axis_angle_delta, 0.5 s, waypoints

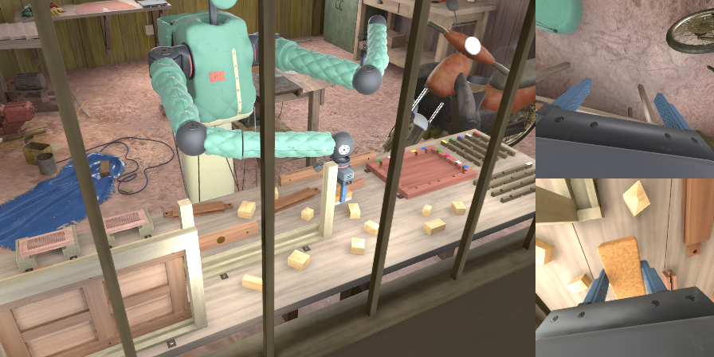R 848 100 96, 1 1 -100, -100 0 -1, 54. L 247 768 283, 0 0 -100, 0 100 0, 110. Base. Camera 1906 -812 1038, -73 43 -54, 51 86 0

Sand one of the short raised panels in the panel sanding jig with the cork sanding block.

right position: -5.0 -11.7 0.6; rotation: -0.05 0.18 -0.98 0.5; gripper: 4.4
left position: 0.0 0.0 0.0; rotation: 0.85 -0.53 0.00 0.1
base: 0.0 0.0 0.0
